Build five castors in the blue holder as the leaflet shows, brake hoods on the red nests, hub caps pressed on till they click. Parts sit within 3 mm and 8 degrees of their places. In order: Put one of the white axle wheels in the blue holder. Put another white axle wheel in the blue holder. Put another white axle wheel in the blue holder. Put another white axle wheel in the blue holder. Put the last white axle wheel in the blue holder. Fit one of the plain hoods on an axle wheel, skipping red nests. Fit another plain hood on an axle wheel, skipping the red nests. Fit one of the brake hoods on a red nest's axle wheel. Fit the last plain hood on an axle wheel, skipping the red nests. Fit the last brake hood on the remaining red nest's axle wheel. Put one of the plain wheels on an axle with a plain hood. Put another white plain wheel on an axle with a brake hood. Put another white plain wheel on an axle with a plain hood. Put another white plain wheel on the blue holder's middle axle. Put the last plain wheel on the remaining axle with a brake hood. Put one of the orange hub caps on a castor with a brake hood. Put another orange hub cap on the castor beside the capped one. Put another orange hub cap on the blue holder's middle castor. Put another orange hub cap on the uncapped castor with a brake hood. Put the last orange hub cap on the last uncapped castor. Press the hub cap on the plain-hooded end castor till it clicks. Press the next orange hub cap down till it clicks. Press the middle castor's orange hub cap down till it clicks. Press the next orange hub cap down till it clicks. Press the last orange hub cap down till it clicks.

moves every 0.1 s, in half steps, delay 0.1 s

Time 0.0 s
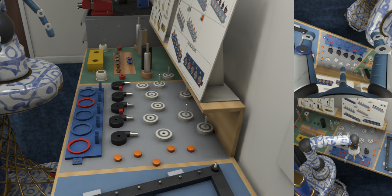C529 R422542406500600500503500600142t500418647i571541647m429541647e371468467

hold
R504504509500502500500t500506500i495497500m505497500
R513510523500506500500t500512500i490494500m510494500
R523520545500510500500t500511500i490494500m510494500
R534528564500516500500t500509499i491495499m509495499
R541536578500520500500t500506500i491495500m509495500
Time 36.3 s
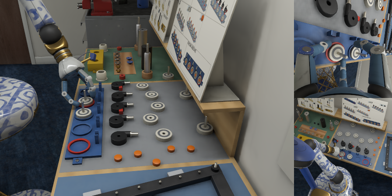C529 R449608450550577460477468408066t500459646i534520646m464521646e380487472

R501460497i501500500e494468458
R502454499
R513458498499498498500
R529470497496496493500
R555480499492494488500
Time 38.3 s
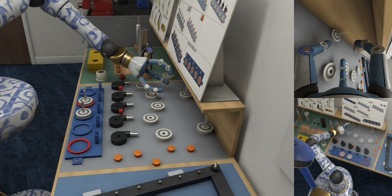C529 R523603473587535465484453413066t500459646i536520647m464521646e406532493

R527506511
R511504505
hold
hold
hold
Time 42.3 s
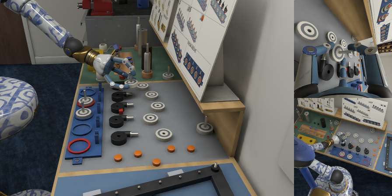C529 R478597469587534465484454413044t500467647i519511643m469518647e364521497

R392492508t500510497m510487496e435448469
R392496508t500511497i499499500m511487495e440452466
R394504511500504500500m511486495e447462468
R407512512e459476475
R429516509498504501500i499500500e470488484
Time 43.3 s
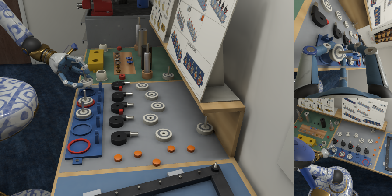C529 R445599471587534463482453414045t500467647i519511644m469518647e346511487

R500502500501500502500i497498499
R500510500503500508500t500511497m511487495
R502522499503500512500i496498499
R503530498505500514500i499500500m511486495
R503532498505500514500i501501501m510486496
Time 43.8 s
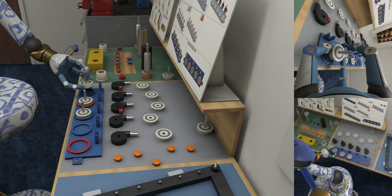C529 R445604471584541464485453413043t500467647i517510643m469518647e349510488

R502528499t500510497i503502501m509487496
R501520497t500509497m509488496
R499510498501500502500t500509498i501500500m509490497
Ri499499499m509489496
Rt500510497i497498498m511487495
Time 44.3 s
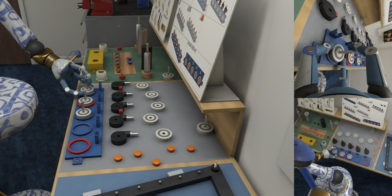C529 R445608471582544464487454412045t500467646i520512644m470519647e350512489

Ri497498499
Rt500507498i499500500m508491497
Rt500502500i501501501m502496500
Rt500499500m499500500
Rt500498500i502501500
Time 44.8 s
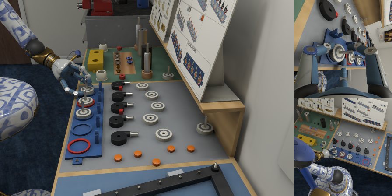C529 R445608471582545464487455412045t500467646i519511644m469520647e350512489

Rt500497500i503501500m498500500
R500502500t500496500i503502500m497500500
Rt500492501i508504501m494501500
Rt500489501i512507502m493502500
Rt500488501i511507502m495501500
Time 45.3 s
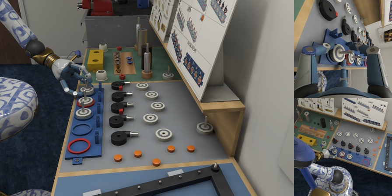C529 R445608471582544464486454412055t500466645i527515645m464522647e350512489

Rt500487502i508505502m499500500
Rt500486502m502499500
Rt500485502i503501501m503498500
Rt500484502
Rt500484502
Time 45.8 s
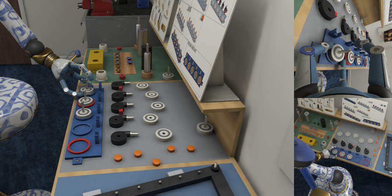C529 R445608471582544464486455412063t500463645i535520647m464521647e350512489

R501502502t500483502
R501486502t500483502
R502466499t500495500
R502452499t500503500
R506450501499496498500t500509499e497458471
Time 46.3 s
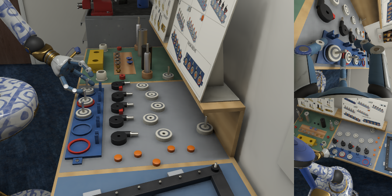C529 R445602471582545465487454412072t500449647i535520647m465520647e351505485

R527448504501482497500t500502499i496498499m504498499e479476476
R549452508501468497500t500507498i489494497m511494497e480486485
R560462510501460497500t500504500i501501500m499501500e493498497
R566474511501458497500i499500500m501499500e530490501
R571486515499456496500t500502501i506504501m494504501e589470495
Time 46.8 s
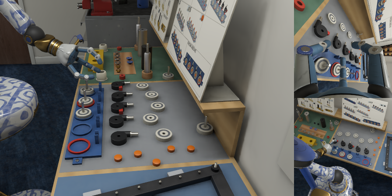C529 R458591474589543488510455411061t500458646i532519646m468518646e351500482

R582498529502448496500e640466492
R593510541505440497500e660484493
R595522544505436497500e665508497
R595528540503436498500m499500500e660530493
R597532536504436499500e658546487
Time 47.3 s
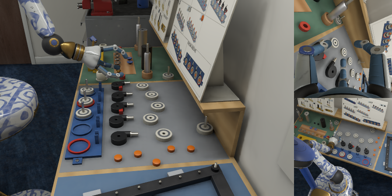C529 R482594486586539533550454426065t500459647i535521646m465521646e389500482

R598536530504438499500e651560477
R599536525504438499500e646572466
R599536522503436498500e636584461
R597532521502438499500e621590454
R593528526502440499500e608594446
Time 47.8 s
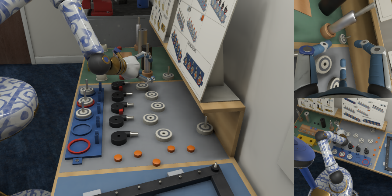C529 R507602496556536575580454462066t500459647i535521646m465520646e425519475

R587518533503440498500e595596440
R574512534502448499500
R552506527502462499500
R531500518502476499500
R513500508
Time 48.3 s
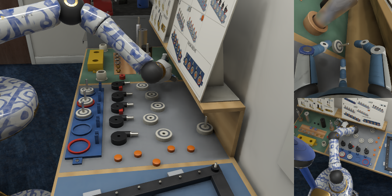C529 R524604504522535591588453496066t500459647i535521646m465520646e443539462

hold
hold
hold
R503506512
R507512524
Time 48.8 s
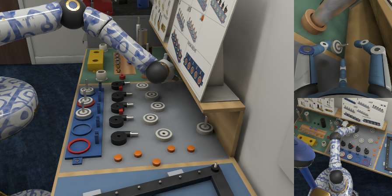C529 R524605505522534591588453497066t500459647i535521646m465520646e443540461

R510516532500502500500
R511518534
R509516530
R507512524500502500500
R505506514
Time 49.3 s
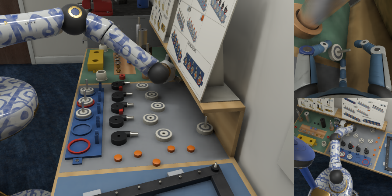C529 R527609513522534591588453496066t500459647i535521646m465520646e444545462

R502502506
R500500500
hold
Rt500503500i498498500m502499500
Rt500505500i496497500m504498500
Rt500506500
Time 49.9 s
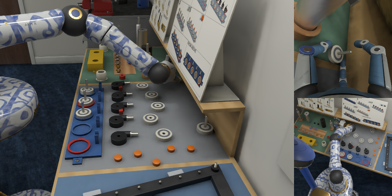C529 R527610514523534591588453496062t500461647i534519646m466520646e443545462

Rt500506500i496498500m504498500
Rt500505500i496498500m504498500
Rt500501499i499499500m500499500
Rt500505498i495497498m506495498
Rt500510497i489494497m513491496
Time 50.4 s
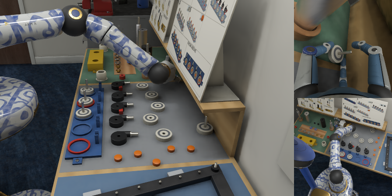C529 R527610514523534591588453496054t500465647i529517646m468519647e443545462

R499496498t500514496i485491495m517489494
R498488494502502499500
R494482485500506500500t500515496i492495497m515486495
R480480460500514500500t500514496i497498499m511485495e484456518
R469482436500520500500t500512497i501501501m508485497e472442524
